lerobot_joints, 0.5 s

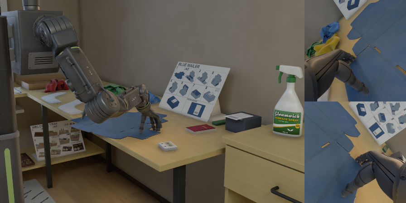R joints 14 33 -35 102 23 -64 23, 481 -171 16, -8 -3 -100, 96 26 -9, 81, tips 13 -10 103, 18 89 104, 4 90 105, -11 90 102, -24 88 86. L joints 72 51 -127 122 14 -69 119, 376 211 17, -9 -3 -100, -96 -26 9, 81, tips 13 10 103, 18 -89 104, 3 -89 106, -11 -90 102, -24 -88 86. Torso joints 795. Base. Camera -368 -1420 478, 56 80 -21, 82 -57 0
{"right_j1.pos": 14.1, "right_j2.pos": 32.9, "right_j3.pos": -35.4, "right_j4.pos": 101.9, "right_j5.pos": 22.7, "right_j6.pos": -63.9, "right_j7.pos": 23.1, "right_grip.pos": 100, "right_thumb_x.pos": 12.6, "right_thumb_y.pos": -10.4, "right_thumb_z.pos": 103.3, "right_index_x.pos": 17.7, "right_index_y.pos": 89.5, "right_index_z.pos": 104.1, "right_middle_x.pos": 3.5, "right_middle_y.pos": 89.7, "right_middle_z.pos": 105.3, "right_ring_x.pos": -10.5, "right_ring_y.pos": 89.9, "right_ring_z.pos": 102.2, "right_little_x.pos": -23.7, "right_little_y.pos": 87.9, "right_little_z.pos": 85.7, "left_j1.pos": 72.1, "left_j2.pos": 50.9, "left_j3.pos": -127.2, "left_j4.pos": 122.0, "left_j5.pos": 13.6, "left_j6.pos": -68.9, "left_j7.pos": 119.5, "left_grip.pos": 100, "left_thumb_x.pos": 12.7, "left_thumb_y.pos": 10.4, "left_thumb_z.pos": 103.3, "left_index_x.pos": 17.7, "left_index_y.pos": -89.4, "left_index_z.pos": 104.1, "left_middle_x.pos": 3.2, "left_middle_y.pos": -88.8, "left_middle_z.pos": 105.7, "left_ring_x.pos": -10.5, "left_ring_y.pos": -90.1, "left_ring_z.pos": 102.1, "left_little_x.pos": -23.7, "left_little_y.pos": -87.9, "left_little_z.pos": 85.7, "t1.pos": 794.5, "forward.pos": 0.0, "left.pos": 0.0, "turn_left.pos": 0.0}

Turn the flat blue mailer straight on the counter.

{"right_j1.pos": -0.5, "right_j2.pos": 38.8, "right_j3.pos": -30.5, "right_j4.pos": 115.7, "right_j5.pos": 14.6, "right_j6.pos": -65.9, "right_j7.pos": 35.3, "right_grip.pos": 100, "right_thumb_x.pos": 12.5, "right_thumb_y.pos": -10.3, "right_thumb_z.pos": 103.3, "right_index_x.pos": 17.8, "right_index_y.pos": 89.0, "right_index_z.pos": 104.3, "right_middle_x.pos": 3.4, "right_middle_y.pos": 88.7, "right_middle_z.pos": 105.8, "right_ring_x.pos": -10.6, "right_ring_y.pos": 89.9, "right_ring_z.pos": 102.2, "right_little_x.pos": -23.7, "right_little_y.pos": 87.8, "right_little_z.pos": 85.8, "left_j1.pos": 69.6, "left_j2.pos": 51.2, "left_j3.pos": -126.5, "left_j4.pos": 123.8, "left_j5.pos": 9.7, "left_j6.pos": -67.4, "left_j7.pos": 113.9, "left_grip.pos": 100, "left_thumb_x.pos": 12.7, "left_thumb_y.pos": 10.4, "left_thumb_z.pos": 103.3, "left_index_x.pos": 17.7, "left_index_y.pos": -89.1, "left_index_z.pos": 104.2, "left_middle_x.pos": 3.7, "left_middle_y.pos": -86.5, "left_middle_z.pos": 105.8, "left_ring_x.pos": -10.5, "left_ring_y.pos": -90.1, "left_ring_z.pos": 102.1, "left_little_x.pos": -23.7, "left_little_y.pos": -87.9, "left_little_z.pos": 85.7, "t1.pos": 795.3, "forward.pos": 0.0, "left.pos": 0.1, "turn_left.pos": 0.0}
